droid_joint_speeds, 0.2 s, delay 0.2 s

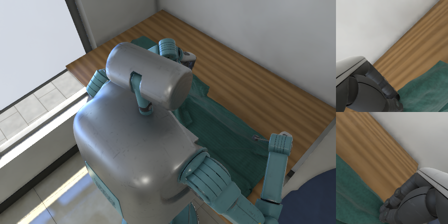R joints 18 36 -12 120 27 -85 24, 476 -284 891, 0 0 -100, 100 3 0, 0, tips 17 40 125, 22 48 125, 5 49 126. L joints 43 38 -29 129 34 -105 45, 468 218 998, 0 0 -100, -100 0 0, 0, tips 13 -38 125, 17 -51 125, 3 -49 126. Torso joints 313. Base. Camera -175 -389 1888, 38 46 -80, 72 -69 -6

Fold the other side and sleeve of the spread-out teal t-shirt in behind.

[0.16, -0.06, -0.06, -0.20, 0.00, 0.04, -0.06, 1.00, 0.000, 0.000, 0.000, 0.000, 0.000, 0.000, 0.000, 0.000, 0.000, 0.09, -0.06, -0.04, -0.20, -0.02, 0.08, -0.08, 1.00, 0.000, 0.000, 0.000, 0.000, 0.000, 0.000, 0.000, 0.000, 0.000, 0.000, -0.051, 0.000, 0.00]
